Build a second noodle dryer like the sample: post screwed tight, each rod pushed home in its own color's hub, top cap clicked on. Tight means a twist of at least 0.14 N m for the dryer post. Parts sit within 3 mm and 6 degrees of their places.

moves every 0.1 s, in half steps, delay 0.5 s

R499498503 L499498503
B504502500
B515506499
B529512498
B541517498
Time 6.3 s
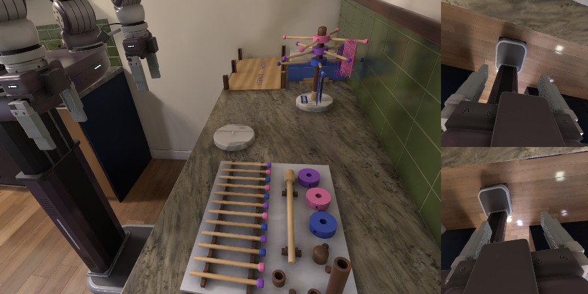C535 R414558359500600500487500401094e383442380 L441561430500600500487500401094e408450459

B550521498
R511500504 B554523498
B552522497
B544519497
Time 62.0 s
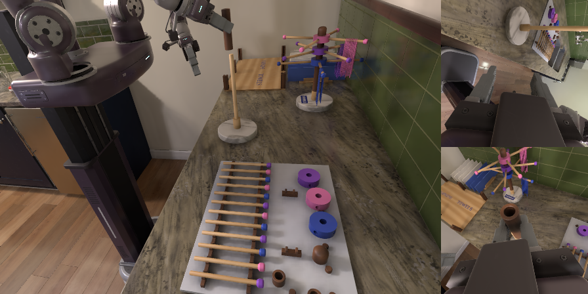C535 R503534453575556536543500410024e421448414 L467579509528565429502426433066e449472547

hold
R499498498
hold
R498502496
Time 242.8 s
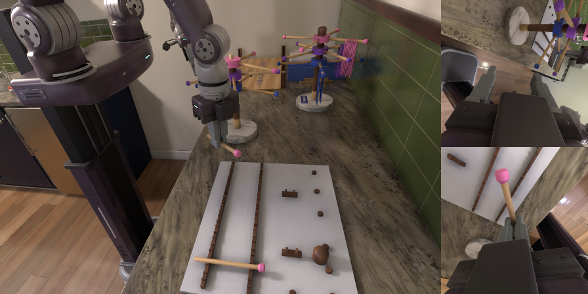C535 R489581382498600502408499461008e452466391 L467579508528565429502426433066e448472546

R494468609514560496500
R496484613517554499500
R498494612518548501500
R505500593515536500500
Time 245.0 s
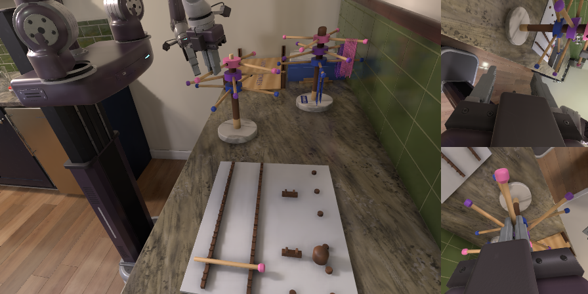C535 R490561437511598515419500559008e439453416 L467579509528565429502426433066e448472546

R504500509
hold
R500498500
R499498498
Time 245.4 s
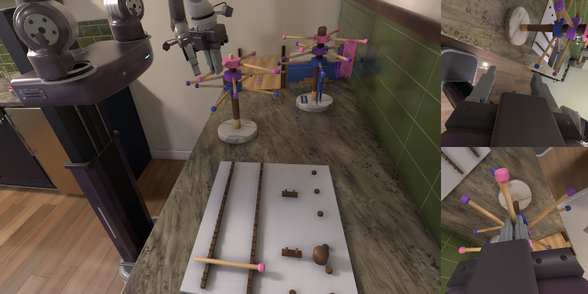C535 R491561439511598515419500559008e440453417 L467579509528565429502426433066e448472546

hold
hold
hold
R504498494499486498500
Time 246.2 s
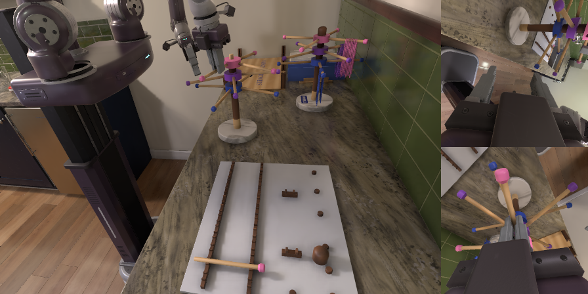C535 R493561441511598515419500559008e441454418 L467579509528565429502426433066e448472546

R555498496499408483500
R553498506502408484500
R549498512503414488500
R539498516506424489500
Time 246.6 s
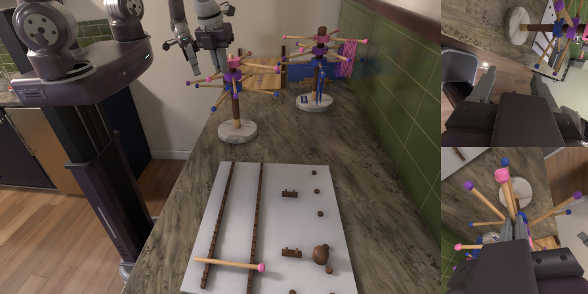C535 R497561439510598517405504532008e445456416 L467579509528565429502426433066e448472546

R530500520509436490500
R521500519508448494500
R515498515507460497500
R508500509506474498500
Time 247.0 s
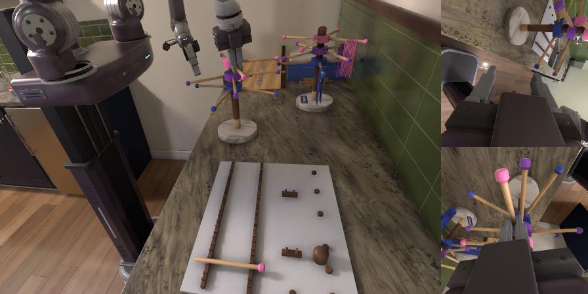C535 R509561438506597523407514467008e453463415 L468579509528565429502426433066e448472546

R504500505504484498500
hold
R497498499503498501500
R497498499
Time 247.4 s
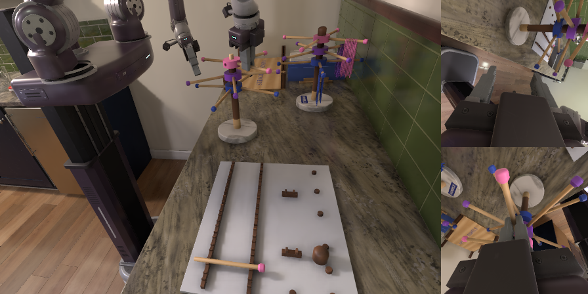C535 R516561443499596529431520431008e460469416 L468579509528565429502426433066e448472546

R497498499500500500500
hold
hold
hold
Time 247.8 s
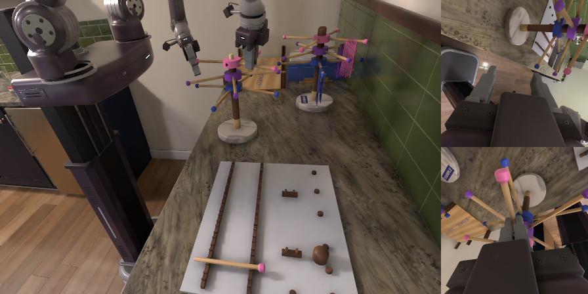C535 R517562444497595531439523424008e461470416 L467579509528565429502426433066e448472546

hold
R496498500
R496498500500500500515
hold
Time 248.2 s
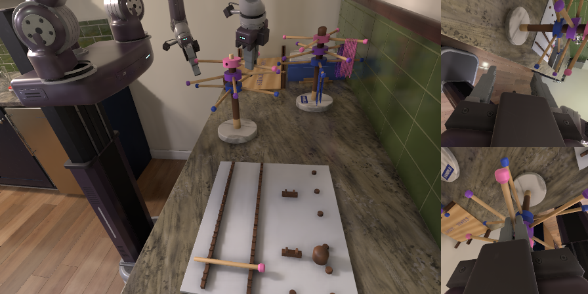C535 R517562444496595531439523424008e461470416 L467579509528565429502426433066e448472546

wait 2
R497496497
R498484496
R497470493
R491460473499498498500
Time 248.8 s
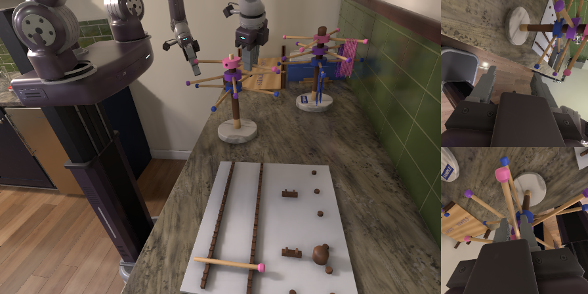C535 R517562444496595531439522424023e461470416 L467579509528565429502426433066e448472546

R485460450496496495500
R480478422493492494500
R476502397491490495500
R473524387489490496500
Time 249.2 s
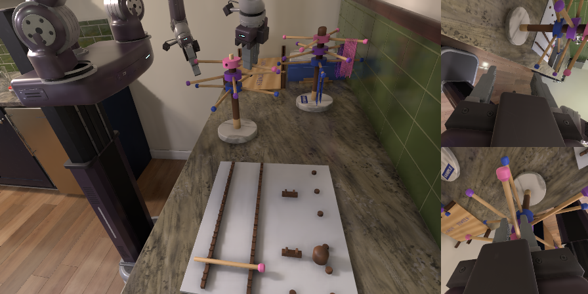C535 R517559444496595531439522424023e460469415 L468579509528565429502426433066e448472546

R473540386487488495500
R472550388487488495500
R471556391488488497500
R471558391488490498500
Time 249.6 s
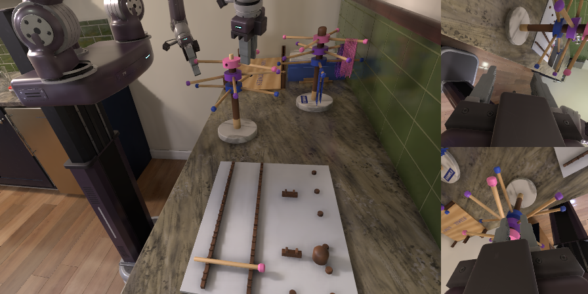C535 R513554429499596527443522420023e455463409 L467579509528565429502426433066e448472546

R471558391489490500500
R470560389488490503500
R472560390488490503500
R471560391490492502500
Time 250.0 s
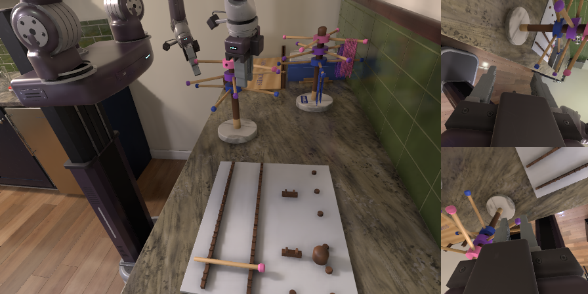C535 R508564406500598520451517415023e455464399 L468579509528565429502426433066e448472546

R471560391490492502500
R469558392491490504500
R470558393492490506500
R471558393492488508500
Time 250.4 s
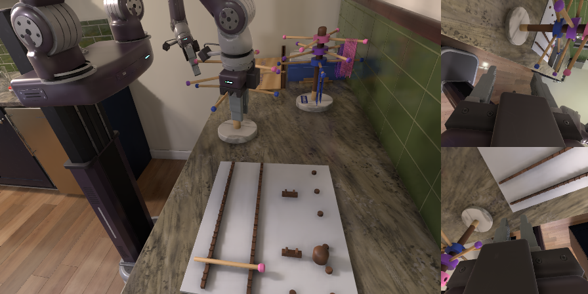C535 R502577383497599513457511410023e457471389 L468579509528565429502426433066e448472546

R471558393494488507500
R469558392495488509500
R470558393497488508500
R471558397497486508500
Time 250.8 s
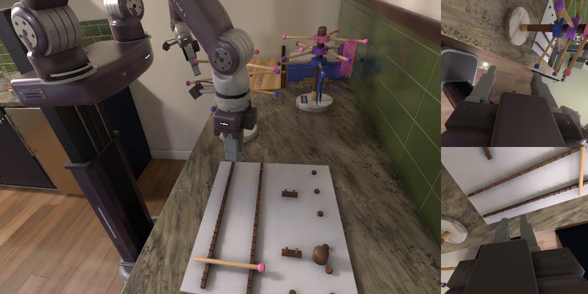C535 R496589360494599508463505407023e459480376 L467579508528565429502426433066e448472546

R472554405499486507500
R478540429498490505500
R485524454497492503500
R492510477
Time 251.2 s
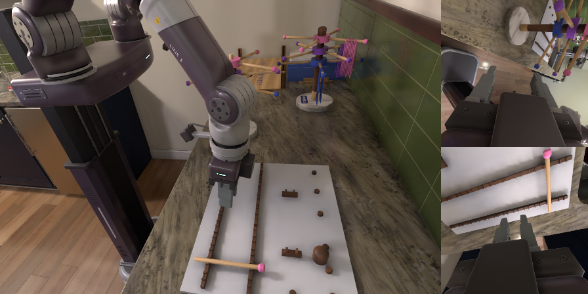C535 R491602338487599506471502404023e459495363 L467579508528565429502426433066e448472546

hold
R498500501
R498500501500500500500
hold
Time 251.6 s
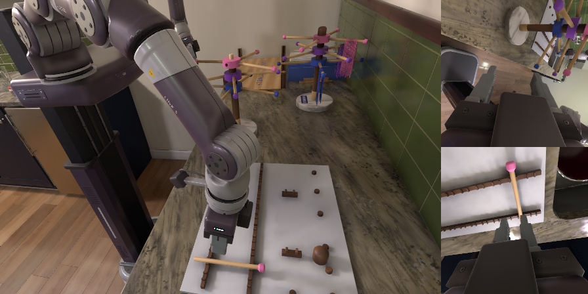C535 R486611322482598505478501402023e458508355 L467578508528565429502426433066e448472546

hold
hold
hold
R499496503
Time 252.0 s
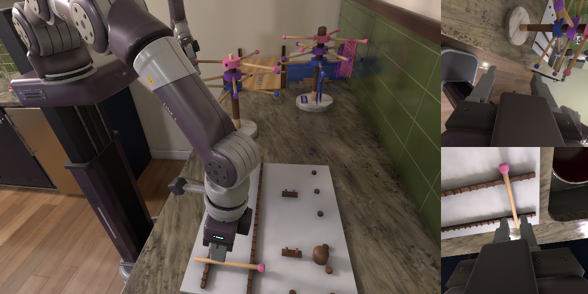C535 R486611322482598504479500402023e458509354 L467579508528565429502426433066e448472546

hold
hold
hold
R496514502
R496532502
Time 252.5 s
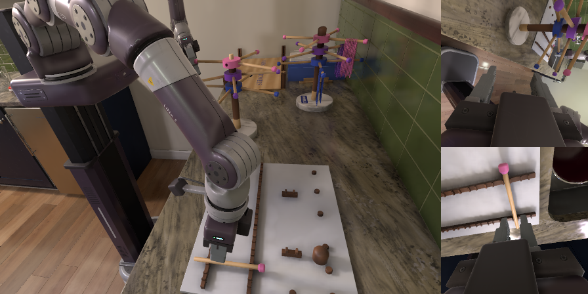C535 R486611322482598504479500402023e458509354 L467579508528565429502426433066e448472546

R496544502
R496548502
R497538499
R497522499
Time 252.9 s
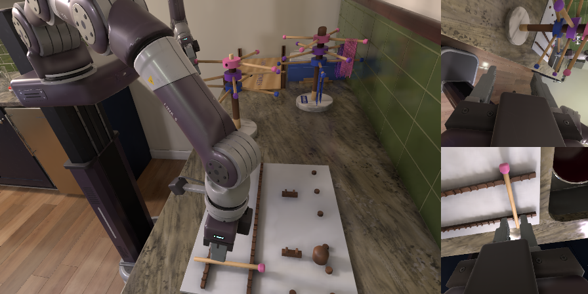C535 R486612322481598504479500402023e458510354 L467579508528565429502426433066e448472546

R498510501
hold
hold
R498496501500500500477
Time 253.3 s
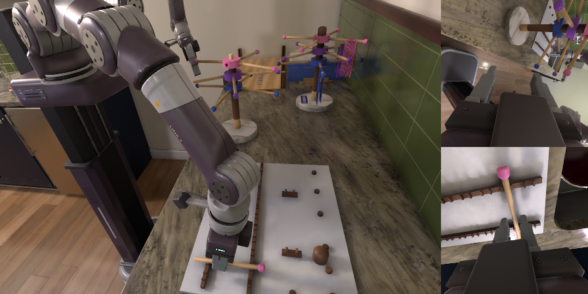C535 R486622322481598505479500402023e458519354 L468579508528565429502426433066e448472546

hold
hold
hold
hold
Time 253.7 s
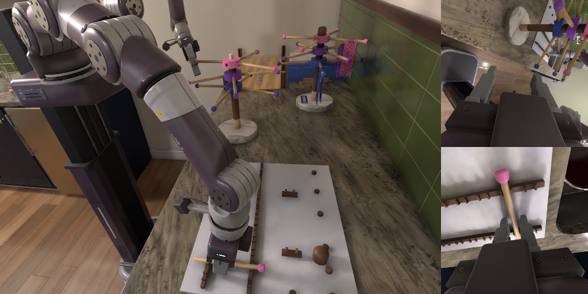C535 R486623322481598504479500402023e458520354 L467579508528565429502426433066e448472546

hold
R499482503
R499462507497504499500
R498442525495518498500
R496430547494532496500
R497426573491548495500
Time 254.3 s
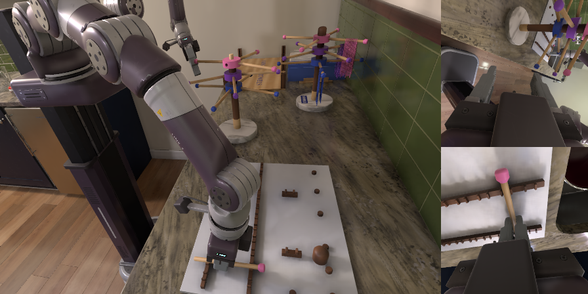C535 R486623322481598504479500402008e458520354 L467579508528565429502426433066e448472546

R496428591489560494500
R495428600491564493500
R496428602494564492500
R495430600496564491500
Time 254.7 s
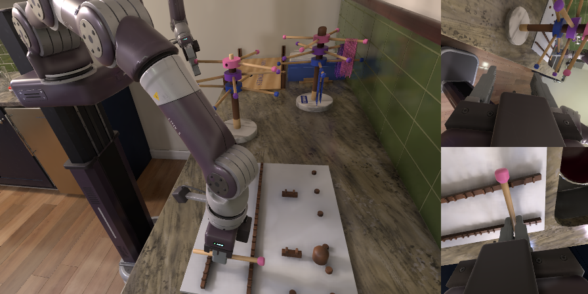C535 R486614325483599503471498404008e458506357 L468579508528565429502426433066e448472546

R495430600496562491500
R495428600499560492500
R496428602502560490500
R496428602504560489500
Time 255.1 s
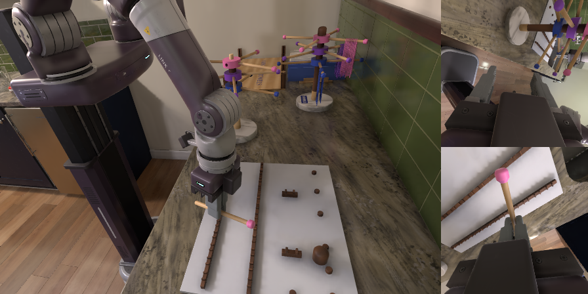C535 R486599344490600500434493426008e456484370 L467579508528565429502426433066e448472546

R496430602507556491500
R496432602508554492500
R497436604510554493500
R496444606513552494500
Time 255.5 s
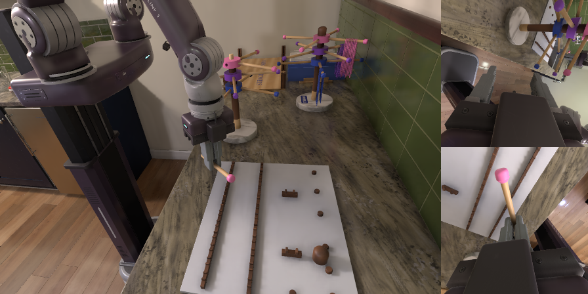C535 R485584365497600499407497462008e449468384 L467579508528565429502426433066e448472546

R497454610515550496500
R497468614516548497500
R498480618517546499500
R501490615517542499500
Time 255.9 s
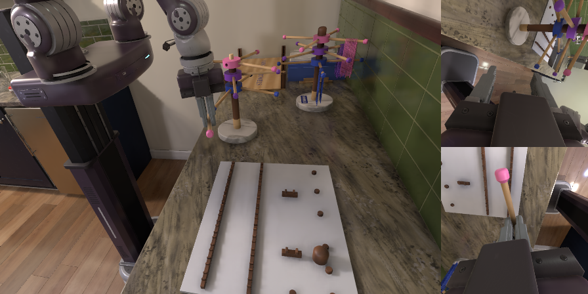C535 R485570387505600501400505502008e440456397 L467579509528565429502426433066e448472546

R503498610518538501500
R508500590516528502500
R512500569512518502500
R514498542506510499500
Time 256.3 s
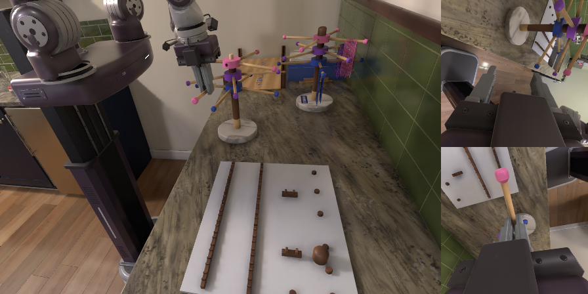C535 R484562411510599507408507538008e434451407 L467579509528565429502426433066e448472546

R509498522
R506498508
hold
hold
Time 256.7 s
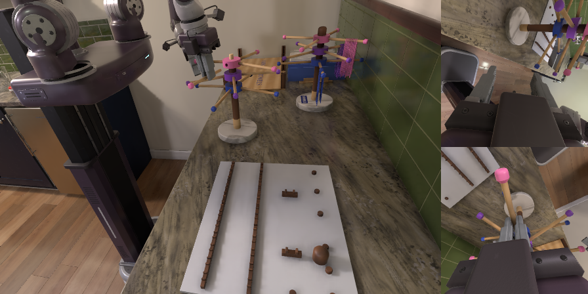C535 R486561432512598514420501560008e436452414 L467579509528565429502426433066e448472546

hold
hold
hold
R496500495
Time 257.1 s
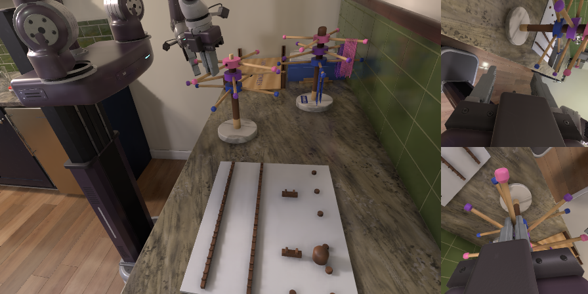C535 R488561436512598515422500562008e437453415 L467579509528565429502426433066e448472546

hold
hold
R498498496
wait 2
R500498500
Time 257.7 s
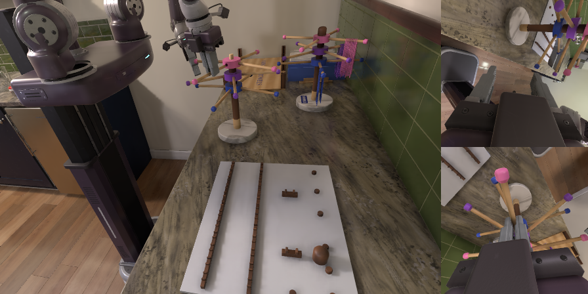C535 R488561436512598515422500562008e437453415 L467579509528565429502426433066e448472546

R501496502
R502496504
R502498506
R503498507
R505498507
R505498507
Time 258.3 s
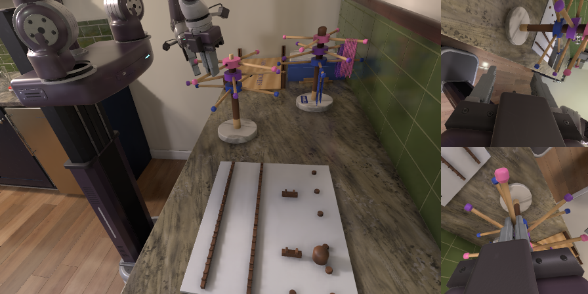C535 R488561436512598515422500562008e437453415 L467579509528565429502426433066e448472546

R505498507
R505500507
R505500507
R505498507
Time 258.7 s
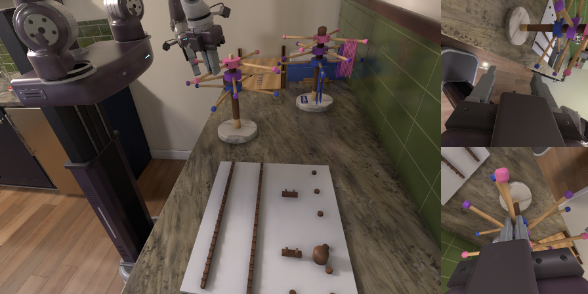C535 R489561438512598515422500562008e438453416 L467579509528565429502426433066e448472546

R504498505
hold
hold
hold
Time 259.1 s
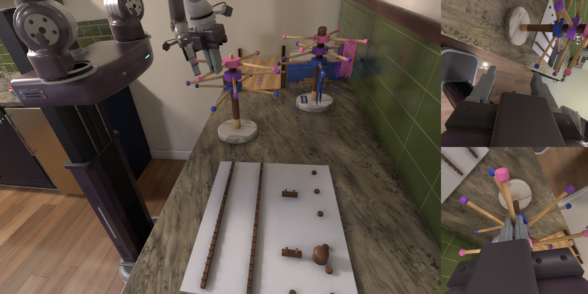C535 R491561440512598515422500562008e439454417 L467579509528565429502426433066e448472546

hold
R504498494499486498500
R514498487499468498500
R529498481498444496500
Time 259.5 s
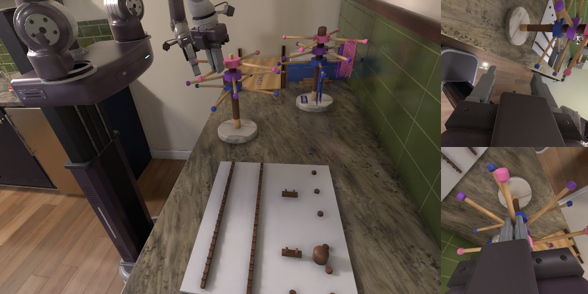C535 R492561441512598515422500562008e440454417 L467579509528565429502426433066e448472546

R541498480498426494500
R548500484499418494500
R549500492499418494500
R543498499501424493500
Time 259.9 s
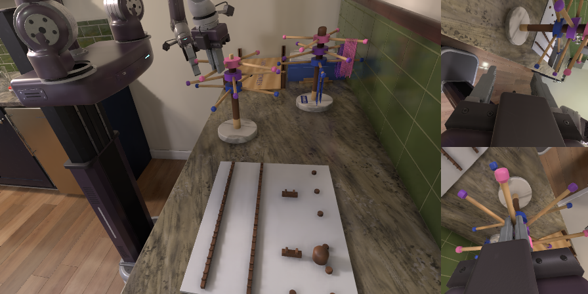C535 R493561440511598516415501553008e441455417 L467579509528565429502426433066e448472546

R538498503501432493500
R529500507504444494500
R521500508505458496500
R513500505506472498500
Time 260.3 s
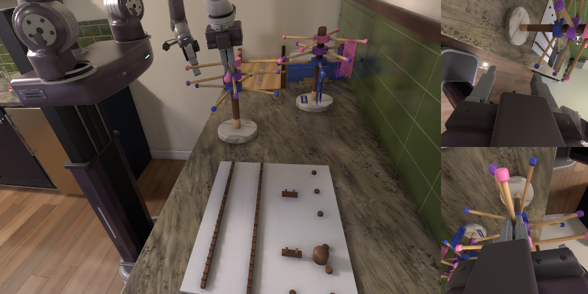C535 R503561437504598519400504498008e449460415 L468579509528565429502426433066e448472546

R507500501504482500500
hold
R497498499
hold
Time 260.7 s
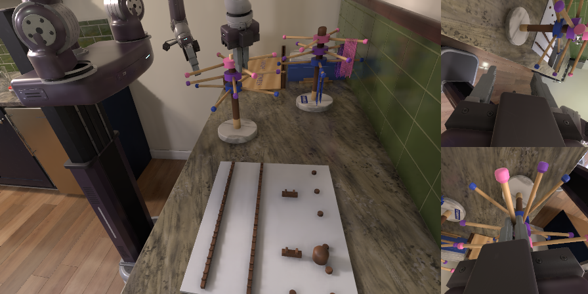C535 R511561439498598522410508457008e456466415 L468579509528565429502426433066e448472546

hold
R496498502
R495498504
hold
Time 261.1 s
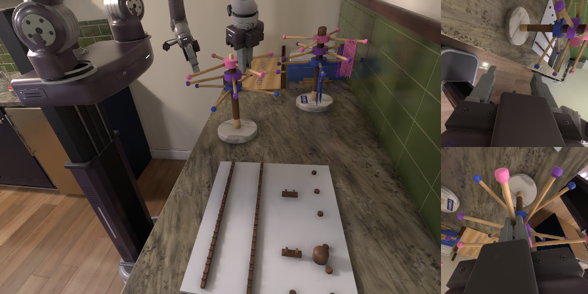C535 R512561439496597524414509450008e457467415 L468579509528565429502426433066e448472546

R496498500500500500515
hold
hold
hold
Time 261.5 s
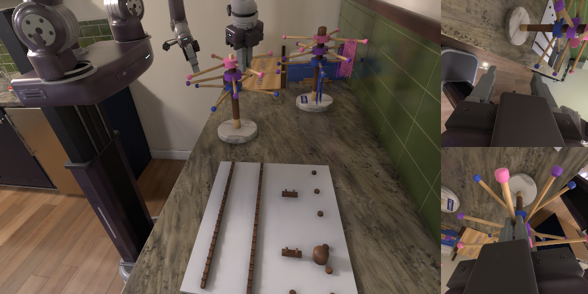C535 R512561440496597523414509450008e457467416 L467579509528565429502426433066e448472546

R497496497
R498484496
R499470494
R503460477499498494500
